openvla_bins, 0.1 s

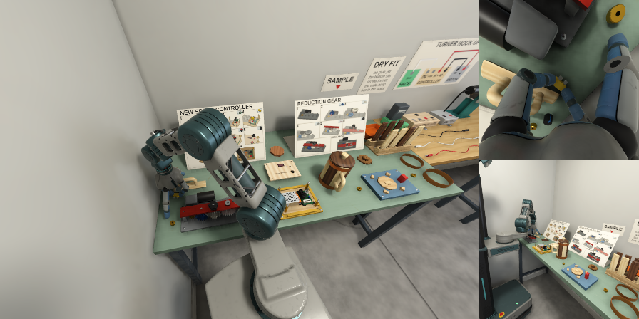R -287 152 800, 0 70 71, -100 -4 4, 22, tips 0 -21 157, 109 0 149, 0 19 157, -110 0 149. Base. Camera 698, 0 -70 -71

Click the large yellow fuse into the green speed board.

128 125 125 128 128 128 17 128 128 128 128 128 128 128 128 128 128 128 128 128 128 128
